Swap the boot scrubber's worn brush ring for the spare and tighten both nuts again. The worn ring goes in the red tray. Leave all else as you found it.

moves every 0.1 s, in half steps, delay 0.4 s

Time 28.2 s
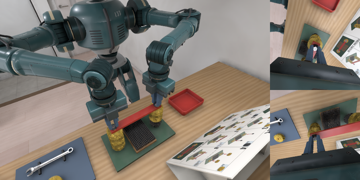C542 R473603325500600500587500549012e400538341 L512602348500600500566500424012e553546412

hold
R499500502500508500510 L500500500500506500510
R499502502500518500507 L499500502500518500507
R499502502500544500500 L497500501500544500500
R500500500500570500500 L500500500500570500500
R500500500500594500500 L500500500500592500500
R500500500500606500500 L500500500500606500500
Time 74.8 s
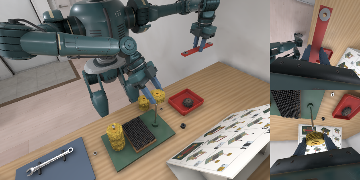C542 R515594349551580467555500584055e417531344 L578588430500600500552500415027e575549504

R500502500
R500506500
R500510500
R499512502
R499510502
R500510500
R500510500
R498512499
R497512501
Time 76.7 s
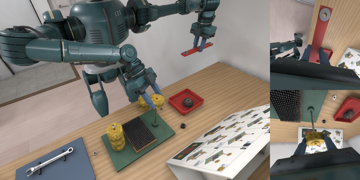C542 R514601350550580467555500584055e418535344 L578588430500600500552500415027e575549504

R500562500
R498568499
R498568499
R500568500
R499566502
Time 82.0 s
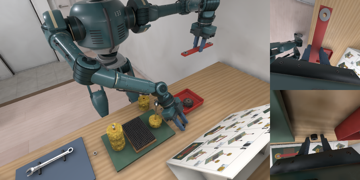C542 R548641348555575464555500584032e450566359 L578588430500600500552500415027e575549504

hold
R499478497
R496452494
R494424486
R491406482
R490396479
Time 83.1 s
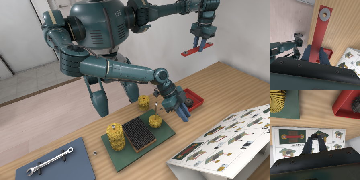C542 R545616343555575464555500584020e444550352 L578588430500600500552500415027e575549504

R407468525
R408484528
R425494525
R448500519
R472502511
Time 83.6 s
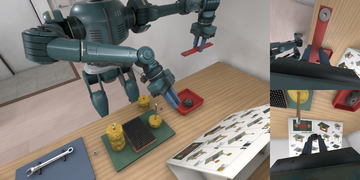C542 R527598345556575464554500584020e427535346 L578588430500600500552500415027e575549504

hold
hold
R500502500
hold
hold
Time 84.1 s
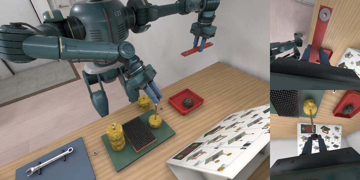C542 R515596349555575464554500584020e417533344 L578588430500600500552500415027e575549504

hold
R500502500
R499506502
R497508501
R497508501
R498508499
R500510500
R500510500
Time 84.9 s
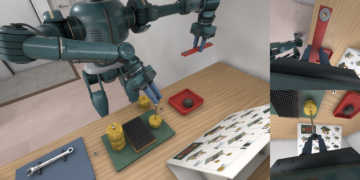C542 R515598349555575464555500584020e417534344 L578588430500600500552500415027e575549504

R500510500
R499508502
hold
hold
R500516500
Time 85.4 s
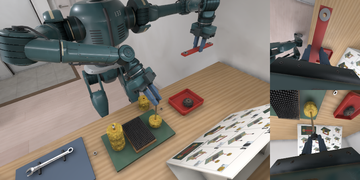C542 R515600349555575464555500584020e417535343 L578588430500600500552500415027e575549504

R500536500
R500554500
R500562500
R498568499500500500500
R498566499
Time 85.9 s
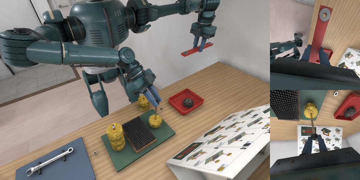C542 R515603349555575464555500584021e418536343 L578588430500600500552500415027e575549504

R500560500
R500552500
R500536500
R500522500
R498510499
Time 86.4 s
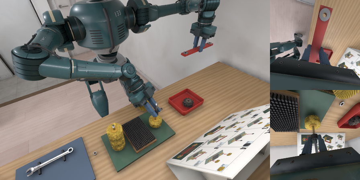C542 R515621349555575464555500584020e421549342 L578588430500600500552500415027e575549504

hold
hold
R500502500500500500519
hold
hold
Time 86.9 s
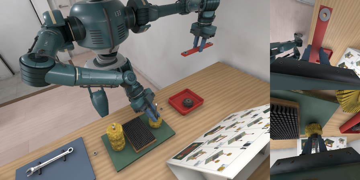C542 R515626349555575464555500584020e421553343 L578588430500600500552500415027e575549504

hold
hold
hold
R500498500
R500488500
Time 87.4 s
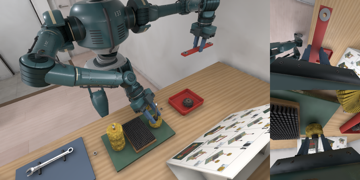C542 R515626349555575464555500584039e421553343 L578588430500600500552500415027e575549504

R500478500
R500476500
R500480500500500500532
R500486500
hold
hold
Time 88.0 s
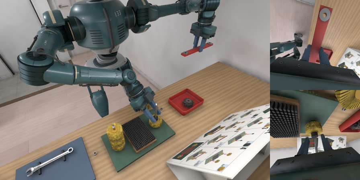C542 R515623349555575464555500584039e421551343 L578588430500600500552500415027e575549504

hold
hold
R499500502501500503500
R494498517505500507500
R488494534509500513500
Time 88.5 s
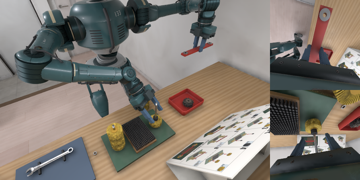C542 R515621349555575464555500584071e421549342 L578588430500600500552500415027e575549504

R480492555513500520500
R475496568516500526500
R472500575521500530500e536472513
R472502578521500530500e538478514
R472506578521502530500e538488514
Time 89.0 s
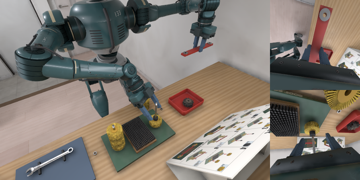C542 R513620356549582469554500584071e423546343 L578588430500600500552500415027e575549504

R473512572519502529500e538496517
R479512556515500523500e528504512
R484508541512500517500
R492504521
hold
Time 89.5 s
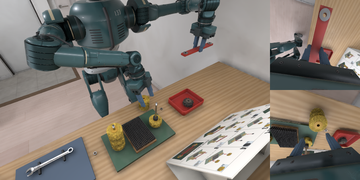C542 R505621375524596484555500584071e432541347 L578588430500600500552500415027e575549504

hold
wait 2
R499522497
R498544495
R498556495
R499554497500498500500
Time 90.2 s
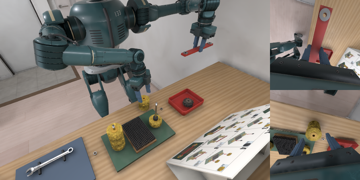C542 R503622381517598489555500584071e435542348 L578588430500600500552500415027e575549504

R498550499
R500542500
R500526500
hold
hold
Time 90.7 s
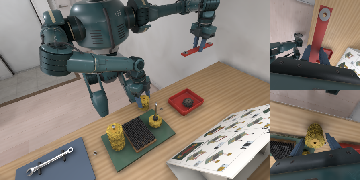C542 R503634380517598489554500584071e436550348 L578588430500600500552500415027e575549504

R500498500500500500460
R500498500500500500460
R500500500500500500460
R500500500500500500460
R500500500500500500490
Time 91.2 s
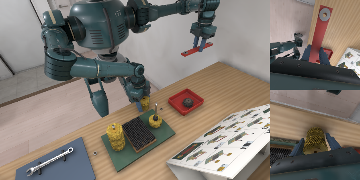C542 R503639380517598489554500584071e437552348 L578588430500600500552500415027e575549504

R500500500500500500490
R500500500500500500490
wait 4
R501488498
R502474496
R505456489
R509444482
R512432475
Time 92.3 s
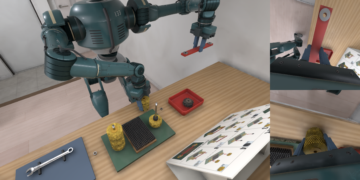C542 R503638380517598489554500584056e436552348 L578588430500600500552500415027e575549504

R515426470
R516422468
R516422468
R516422468
R518422464
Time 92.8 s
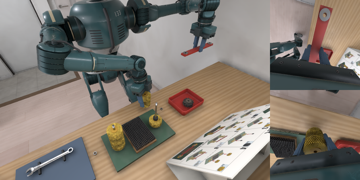C542 R505625376517598489554500584056e433543347 L578588430500600500552500415027e575549504

R519426462
R518430460
R517434453
R517444444
R515472443
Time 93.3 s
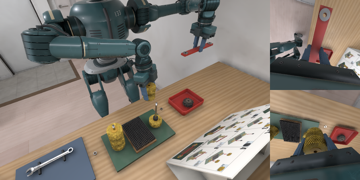C542 R509604367517598489554500584056e431534347 L578588430500600500552500415027e575549504

R511500447
R507516463
R503520481
R501512494
Re502496501
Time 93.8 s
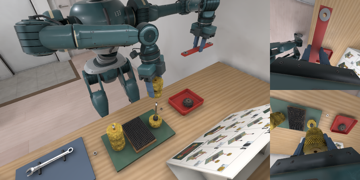C542 R514592353517598489554500584056e430532348 L578588430500600500552500415027e575549504

R500500500
hold
hold
hold
hold
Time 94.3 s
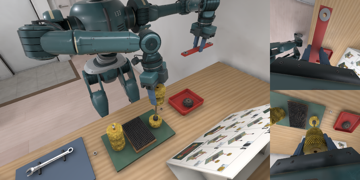C542 R514595349517598489554500584056e431533348 L578588430500600500552500415027e575549504

R499502502
R499506502
R500510500
R500510500
R500512500
R499512502
R500512500
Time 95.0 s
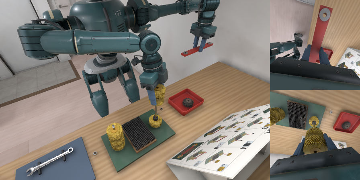C542 R514596350517598489554500584056e431533348 L578588430500600500552500415027e575549504

R500516500
R500500500500500500500
hold
R499498502502500501500
hold
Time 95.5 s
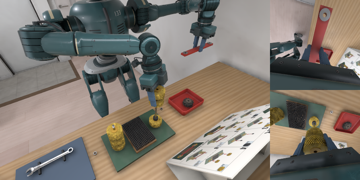C542 R514597350517598489554500584056e431534347 L578588430500600500552500415027e575549504

hold
hold
R499482502
R499466502
R500456500
R500456500
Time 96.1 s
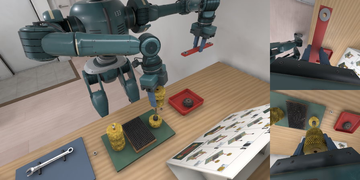C542 R515598349517598489554500584056e431534347 L578588430500600500552500415027e575549504

R500458500
R500466500
R500480500
hold
hold
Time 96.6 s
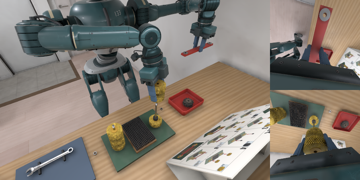C542 R515590350517598489554500584056e430531348 L578588430500600500552500415027e575549504

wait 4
R500502500
R500506500
R500510500
R500510500
R500510500
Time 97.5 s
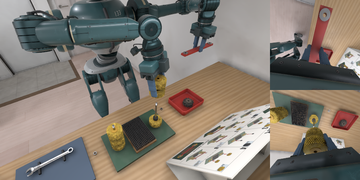C542 R514585350517598489554500584056e430529349 L578588430500600500552500415027e575549504

R500510500
R500512500
R500512500
R498512499
R498510499
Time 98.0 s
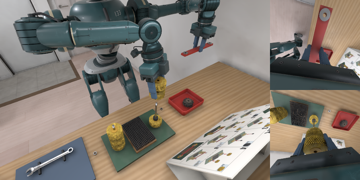C542 R515588350517598489554500584056e430530348 L578588430500600500552500415027e575549504

R498510499
R500512500
R500512500
R499512502
R499510502
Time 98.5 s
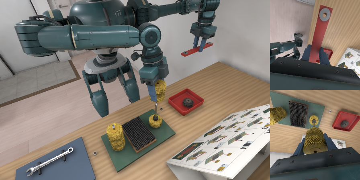C542 R514591349517598489554500584056e430532348 L578588430500600500552500415027e575549504

R500510500
R500510500
R500512500
R500512500
R500510500
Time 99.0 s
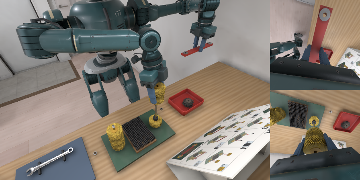C542 R514594350517598489554500584056e430533347 L578588430500600500552500415027e575549504

R500510500
R500512500
R500512500
R500516500
R501500498500500500500
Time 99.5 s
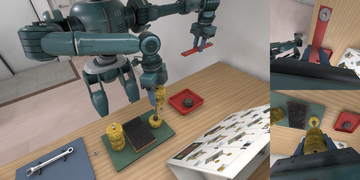C542 R514597350517598489554500584056e431534347 L578588430500600500552500415027e575549504

R500500500
hold
hold
hold
hold
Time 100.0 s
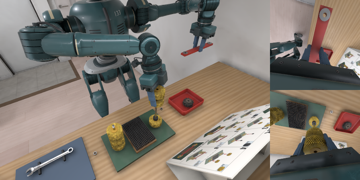C542 R514597350517598488554500584056e431535347 L578588430500600500552500415027e575549504

R500500500502500501500
hold
R499504502
R499506502
R497508501
R497508501
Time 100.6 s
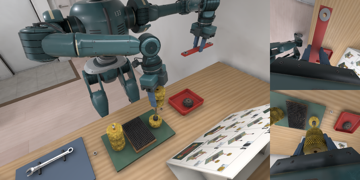C542 R515598349517598489554500584056e431535347 L578588430500600500552500415027e575549504

R499508502
R499508502
R499508502
R497508501
R497508501
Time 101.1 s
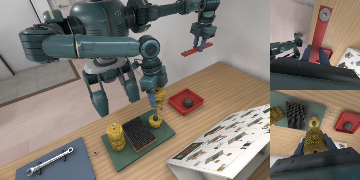C542 R515599349517598489554500584056e430536347 L578588430500600500552500415027e575549504

R497510501
hold
hold
R497508501
hold
hold
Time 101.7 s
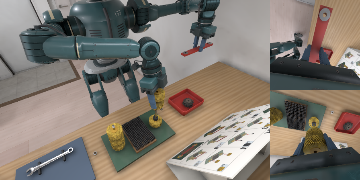C542 R515600349518598489554500584056e431536347 L578588430500600500552500415027e575549504

R496508503
R498508504
R499508502
R500508500
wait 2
R498508499
R497508496
R496508498
R496508500
R494508499
hold
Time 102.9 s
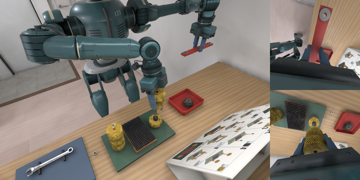C542 R515600349517598489554500584056e431537347 L578588430500600500552500415027e575549504

R495508502
R494508504
hold
R496508504
R496508507
